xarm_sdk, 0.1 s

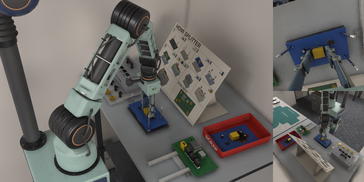R 422 238 901, 0 1 -100, 0 100 1, 43. Base. Camera -137 -770 1970, 34 69 -64, 89 -45 0
arm.set_servo_cartesian([421.8, 237.9, 900.9, 179.6, 0.3, -179.9])
arm.set_gripper_position(267)
base.move(0.0, 0.0, 0.0)

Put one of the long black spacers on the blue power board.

arm.set_servo_cartesian([422.0, 238.5, 910.1, 179.6, 0.3, -179.9])
base.move(-0.1, -0.1, 0.0)
